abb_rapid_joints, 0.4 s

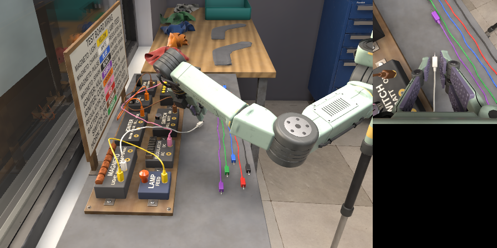R joints -46 84 75 90 63 97 72, 711 -90 61, -29 -47 -83, -86 51 1, 18. Torso joints 606. Base. Camera 697 854 594, 5 -85 -52, -100 -4 -2
MoveAbsJ [-45.9,83.8,74.6,89.9,63.4,96.9,71.9], vmax, fine, tool0;
g_MoveTo 18.0;
Set_torso [605.7];
Set_base [0.0,0.0,0.0];

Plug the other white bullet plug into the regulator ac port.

MoveAbsJ [-46.2,83.2,75.2,90.3,64.1,96.3,72.1], vmax, fine, tool0;
